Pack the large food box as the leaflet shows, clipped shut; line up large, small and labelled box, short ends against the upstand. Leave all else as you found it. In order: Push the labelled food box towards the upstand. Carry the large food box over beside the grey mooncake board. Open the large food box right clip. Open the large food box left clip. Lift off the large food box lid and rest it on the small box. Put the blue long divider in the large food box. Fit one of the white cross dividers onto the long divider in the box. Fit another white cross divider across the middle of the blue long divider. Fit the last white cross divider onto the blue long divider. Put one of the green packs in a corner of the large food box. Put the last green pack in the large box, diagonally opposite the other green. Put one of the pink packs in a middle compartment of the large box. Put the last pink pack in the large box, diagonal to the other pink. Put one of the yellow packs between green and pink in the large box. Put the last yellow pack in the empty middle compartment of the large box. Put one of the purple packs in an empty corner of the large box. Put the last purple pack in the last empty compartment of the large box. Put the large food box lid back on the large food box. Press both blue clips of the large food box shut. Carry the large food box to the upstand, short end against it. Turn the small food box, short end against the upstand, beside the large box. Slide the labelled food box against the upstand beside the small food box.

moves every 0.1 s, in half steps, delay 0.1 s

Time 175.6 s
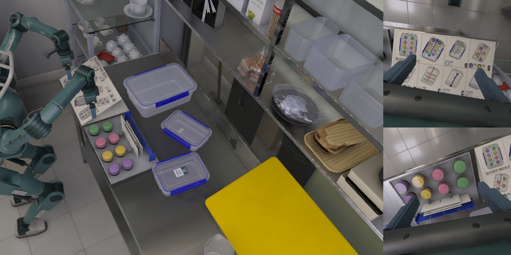C549 R420811536500600501460499591110e385772470 L376822606500600499459501591110e314778646

hold
R500496500 L500496500
R500486500e500486500 L500486500e500486500
R500472500e500470500 L500472500e500470500
R500460500e500460500 L500460500e500460500
R500452500e499458502 L500452500e501458498
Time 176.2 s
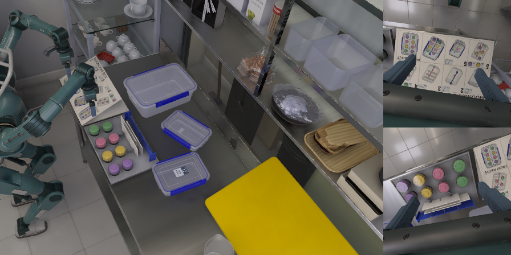C549 R420807536500600501460499591110e385769470 L376817606500600499459501591110e314775645

R500450500e499458502 L500452500e501458498
R500454500e499458502 L500454500e500458500
R500458500e500458500 L500458500e500458500
R500460500e500458500 L500460500e500458500
R500460500e500460500 L500460500e500458500
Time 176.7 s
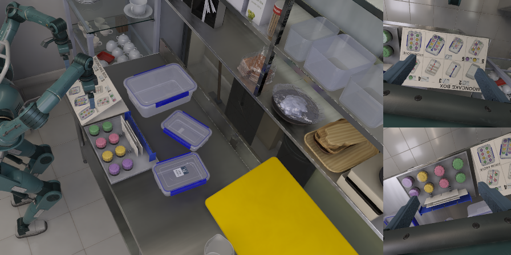C549 R420794535500600501460499591110e385757471 L376804606500600499459501591110e314764645

R500462500e500460500 L500460500e500460500
R500462500e500460500 L500460500e500460500
R500460500e500460500 L500460500e500460500
R500460500e500460500 L500462500e500460500
R500460500e500460500 L500462500e500460500
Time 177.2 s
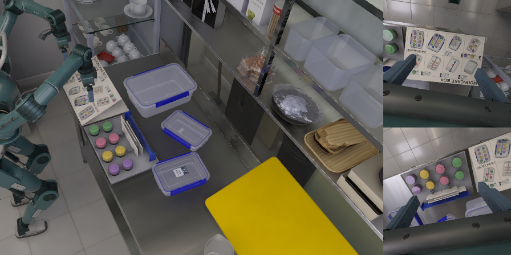C549 R420783535500600501460499591110e385746471 L376793606500600499459501591110e314752645

R500464500e501462498 L500464500e500462500
R500470500e502462496 L500470500e501464503
R500484500e502474496 L500484500e501474503
hold
hold
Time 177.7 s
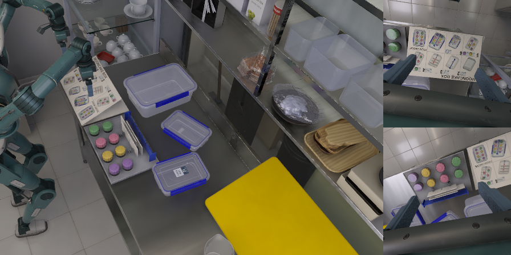C549 R420776536500600501459499591110e385736470 L376786606500600499459501591110e314743645

L500498500
hold
hold
L533512474498490490500
L567526449497480480500
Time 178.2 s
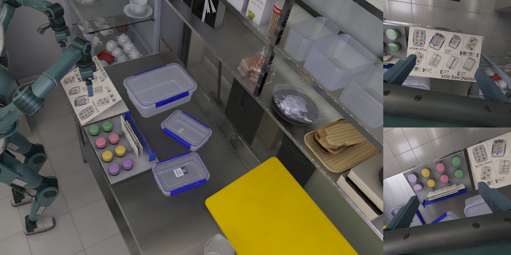C549 R420776536500600501460499591110e385737470 L377786605501600499458501591110e314743645

L579530437496478478500
L580530435495478475500e544490462
L578530439495478475500e542490457
L578528439495476475500e544494453
L579528437495476475500e545496451
